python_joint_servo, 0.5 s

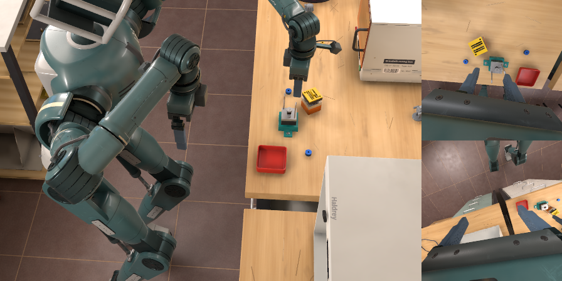R joints 148 49 -105 108 -45 106 -119, 320 -206 372, 0 0 -100, 0 100 0, 110. L joints 112 27 -115 81 -68 80 46, 532 148 147, 0 0 -100, -2 -100 0, 53. Torso joints 375. Base. Camera 586 -1044 1448, -15 59 -79, 98 20 -4
right.servo_j([2.590, 0.849, -1.840, 1.891, -0.778, 1.847, -2.075])
right.gripper.move(0.110)
left.servo_j([1.959, 0.473, -2.004, 1.409, -1.186, 1.390, 0.809])
left.gripper.move(0.053)
torso.move(0.375)
base.move(0.000, 0.000, 0.000)

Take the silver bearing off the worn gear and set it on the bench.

right.servo_j([2.591, 0.849, -1.840, 1.892, -0.777, 1.847, -2.075])
left.servo_j([1.884, 0.464, -1.992, 1.500, -1.264, 1.324, 0.612])
left.gripper.move(0.024)
